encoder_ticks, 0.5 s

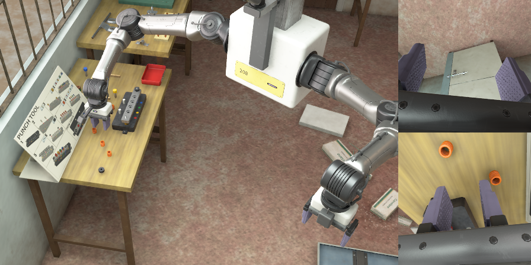R joints 43 75 -63 98 -102 70 2, 437 -491 73, 3 5 -100, 34 -94 -3, 38. L joints 123 53 -119 63 108 -98 6, 577 511 436, 0 0 -100, 0 100 0, 94. Torso joints 366. Base. Camera 1327 685 1428, -57 -44 -70, -62 78 2
2538,2900,1326,3163,884,2846,2070,38,3452,2651,700,2765,3273,933,2120,94,366,0,0,2048

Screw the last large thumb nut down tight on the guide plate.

2617,2704,1331,3044,801,2957,2125,38,3452,2650,700,2764,3274,932,2120,94,365,0,0,2048
